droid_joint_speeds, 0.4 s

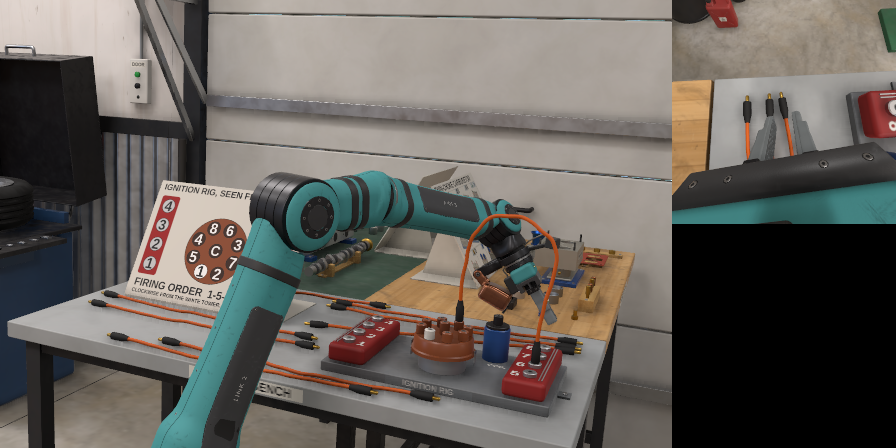R joints 21 20 82 -36 68 -114, 801 -413 74, 0 -59 -81, -97 -19 14, 24. Base. Camera -795 -722 539, 87 45 -18, 46 -88 5

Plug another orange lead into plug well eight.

[0.08, 0.07, 0.08, -0.03, -0.17, 0.03, 0.79, 0.000, 0.000, 0.000]
